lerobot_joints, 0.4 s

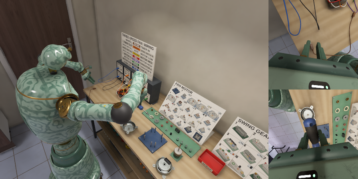R joints 141 61 -125 107 144 -107 -16, 448 -339 261, -1 1 -100, 100 0 -1, 33. L joints 32 86 -44 125 87 -45 12, 435 319 87, 46 -38 -81, -63 -77 0, 22. Torso joints 308. Base. Camera -36 -871 932, 52 61 -60, 78 -62 4
{"right_j1.pos": 141.0, "right_j2.pos": 61.0, "right_j3.pos": -125.1, "right_j4.pos": 107.2, "right_j5.pos": 143.7, "right_j6.pos": -106.5, "right_j7.pos": -16.5, "right_grip.pos": 30, "left_j1.pos": 31.8, "left_j2.pos": 85.8, "left_j3.pos": -44.4, "left_j4.pos": 125.0, "left_j5.pos": 86.5, "left_j6.pos": -45.5, "left_j7.pos": 11.8, "left_grip.pos": 20, "t1.pos": 307.7, "forward.pos": 0.0, "left.pos": 0.0, "turn_left.pos": 0.0}

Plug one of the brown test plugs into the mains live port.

{"right_j1.pos": 141.0, "right_j2.pos": 61.0, "right_j3.pos": -125.1, "right_j4.pos": 107.2, "right_j5.pos": 143.7, "right_j6.pos": -106.6, "right_j7.pos": -16.4, "right_grip.pos": 1, "left_j1.pos": 28.1, "left_j2.pos": 81.6, "left_j3.pos": -44.4, "left_j4.pos": 136.8, "left_j5.pos": 52.4, "left_j6.pos": -63.3, "left_j7.pos": 74.2, "left_grip.pos": 20, "t1.pos": 307.6, "forward.pos": 0.0, "left.pos": 0.1, "turn_left.pos": 0.0}
